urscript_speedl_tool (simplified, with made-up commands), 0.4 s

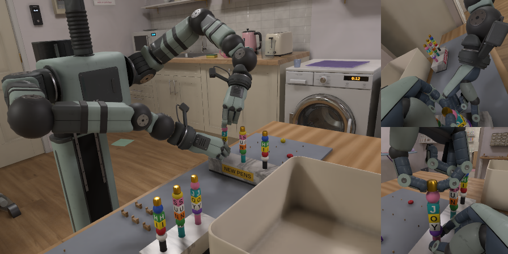R 67 343 765, 46 67 59, 79 0 -61, 2, tips 13 29 104, 13 48 105, 6 38 53, -8 36 47. L 72 268 767, -26 96 5, 17 0 98, 4, tips 14 -25 91, 15 -46 92, 6 -38 53, -8 -36 47. Base. Camera 410, -3 32 95, 100 8 0

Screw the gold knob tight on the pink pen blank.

right: speedl(in_tool([0.000, 0.000, 0.000, 0.00, 0.00, 0.00]), a=5)
right: rq_move(255)
right: set_thumb([0.000, 0.000, 0.000])
right: set_index([0.000, 0.000, 0.000])
right: set_middle([0.000, 0.000, 0.000])
right: set_ring([0.000, 0.000, 0.000])
left: speedl(in_tool([0.000, 0.000, 0.000, 0.00, 0.00, 0.00]), a=5)
left: rq_move(228)
left: set_thumb([-0.002, 0.019, 0.003])
left: set_index([0.001, -0.019, 0.003])
left: set_middle([0.000, 0.000, 0.000])
left: set_ring([0.000, 0.000, 0.000])
set_base([0.000, 0.000, 0.000])
